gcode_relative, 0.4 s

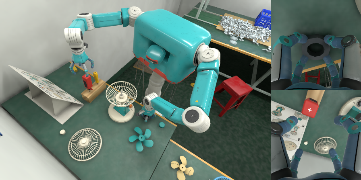R 496 -204 318, 1 0 -100, 14 99 0, 89, tips 0 -51 123, 52 0 123, 0 51 123, -51 0 123. L 281 166 16, -1 0 -100, 56 -83 0, 46, tips 0 29 122, 30 0 122, 0 -30 122, -30 0 122. Base. Camera 711 415 901, -47 -42 -78, -73 67 8

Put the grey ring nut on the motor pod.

T1 G91 G1 X0.0 Y0.0 Z0.0 A0.0 B0.0 C0.0 S89.8
T2 G91 G1 X0.5 Y-0.6 Z40.8 A0.0 B0.1 C6.7 S30.9
T2 M100 (thumb) 0.0 1.1 1.1
T2 M100 (index) 2.1 0.0 2.1
T2 M100 (middle) 0.0 -2.1 2.0
T2 M100 (ring) -1.0 0.0 1.0
